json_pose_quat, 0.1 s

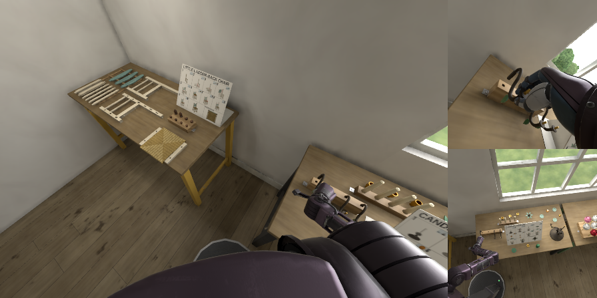R 286 -469 152, 16 -29 -95, 47 -82 33, 3, tips 13 32 104, 20 49 105, 5 46 105, -9 36 47, -18 34 43. Base. Camera 120 -17 840, 56 -11 -82, -19 -98 0
{"arm": {"position": [0.286, -0.469, 0.152], "rotation": [0.160, 0.953, 0.254, 0.039], "gripper": 0.003, "thumb": [0.013, 0.032, 0.104], "index": [0.020, 0.049, 0.105], "middle": [0.005, 0.046, 0.105], "ring": [-0.009, 0.036, 0.047], "little": [-0.018, 0.034, 0.043]}, "base": [0.000, 0.000, 0.000]}

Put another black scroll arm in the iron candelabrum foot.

{"arm": {"position": [0.293, -0.478, 0.195], "rotation": [0.162, 0.953, 0.255, 0.040], "gripper": 0.000, "thumb": [0.013, 0.043, 0.100], "index": [0.019, 0.045, 0.103], "middle": [0.005, 0.041, 0.103], "little": [-0.018, 0.035, 0.043]}}
